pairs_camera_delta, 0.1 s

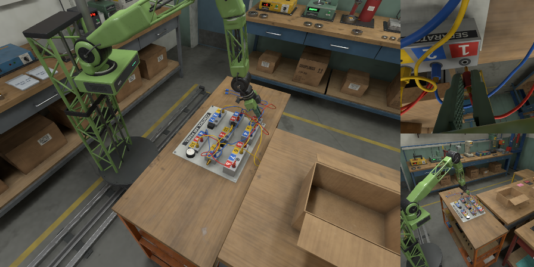R 332 -97 1184, 53 69 50, 30 -70 65, 13. Base. Camera 883, 0 -68 -73

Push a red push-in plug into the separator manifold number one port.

position x=+0 y=+2 z=+2 grip=-13 | base forward=+0 left=+0 turn_left=+0.0
